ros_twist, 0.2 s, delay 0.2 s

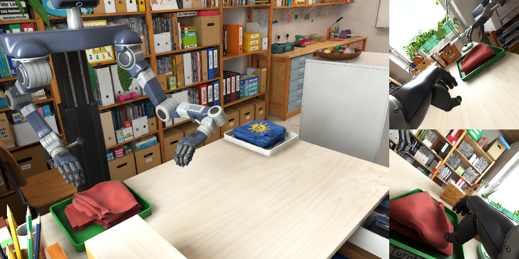R 312 -207 116, 55 -3 -83, 83 -3 55, 59, tips 15 10 124, 21 84 125, 4 84 125, -13 85 121, -28 87 109. L 528 134 143, -1 -38 -93, 3 93 -38, 27, tips 15 -26 124, 21 -67 125, 4 -68 125, -13 -68 122, -27 -70 109. Base. Camera 1348 -528 717, -69 62 -38, 68 73 -5

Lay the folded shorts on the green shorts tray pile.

right_twist: {linear: {x: -0.005, y: 0.003, z: -0.083}, angular: {x: -0.03, y: -0.18, z: -0.06}}
right_gripper: {position: 0.060}
right_thumb: {thumb_x: 0.000, thumb_y: 0.000, thumb_z: 0.000}
right_index: {index_x: 0.000, index_y: 0.000, index_z: 0.000}
right_middle: {middle_x: 0.000, middle_y: 0.000, middle_z: 0.000}
right_ring: {ring_x: 0.000, ring_y: 0.000, ring_z: 0.000}
right_little: {little_x: 0.000, little_y: 0.000, little_z: 0.000}
left_twist: {linear: {x: 0.000, y: 0.000, z: 0.000}, angular: {x: 0.00, y: 0.00, z: 0.00}}
left_gripper: {position: 0.026}
left_thumb: {thumb_x: 0.000, thumb_y: 0.000, thumb_z: 0.000}
left_index: {index_x: 0.000, index_y: 0.000, index_z: 0.000}
left_middle: {middle_x: 0.000, middle_y: 0.000, middle_z: 0.000}
left_ring: {ring_x: 0.000, ring_y: 0.000, ring_z: 0.000}
left_little: {little_x: 0.000, little_y: 0.000, little_z: 0.000}
cmd_vel: {linear: {x: 0.000, y: 0.000}, angular: {z: 0.00}}
